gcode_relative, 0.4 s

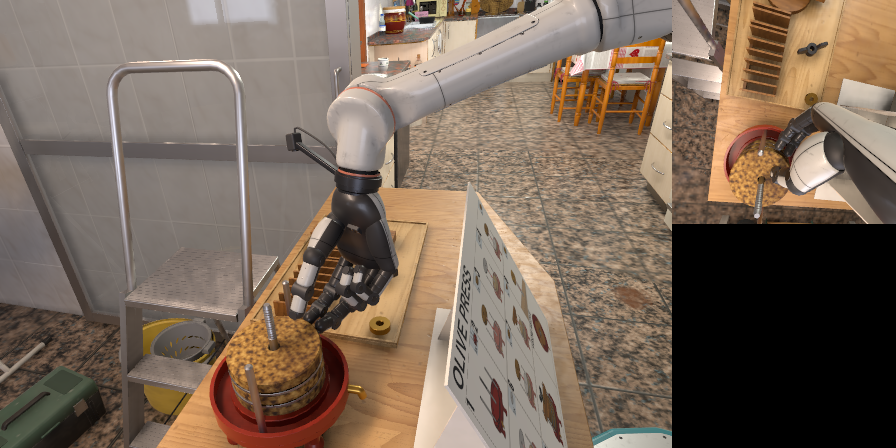R 750 340 138, 26 74 -62, -19 -59 -78, 29, tips 21 41 177, 34 92 178, 9 92 178, -14 57 94, -30 56 85. Base. Camera 481 781 555, 39 -79 -47, -91 -40 -7

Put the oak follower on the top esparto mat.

G91 G1 X6.1 Y-62.4 Z19.3 A-4.8 B-1.5 C1.0 S51.9
M100 (thumb) -0.1 -9.8 0.0
M100 (index) 0.0 10.0 0.0
M100 (middle) 0.0 10.9 0.0
